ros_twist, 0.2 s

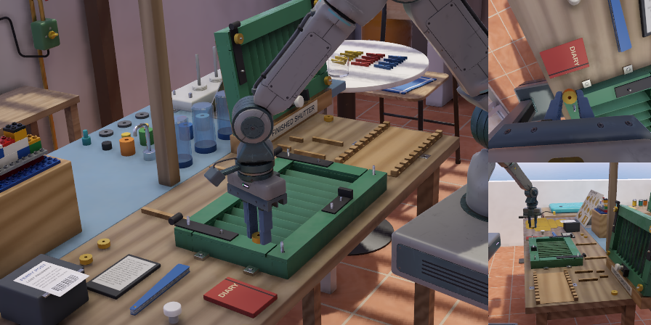R 348 375 891, 0 0 -100, 100 -10 0, 26. Base. Camera -575 1304 1608, 66 -64 -40, -72 -69 -6

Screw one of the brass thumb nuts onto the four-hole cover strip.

twist: {linear: {x: 0.046, y: -0.274, z: 0.007}, angular: {x: 0.02, y: 0.04, z: 0.60}}
gripper: {position: 0.000}
cmd_vel: {linear: {x: 0.000, y: 0.000}, angular: {z: 0.00}}
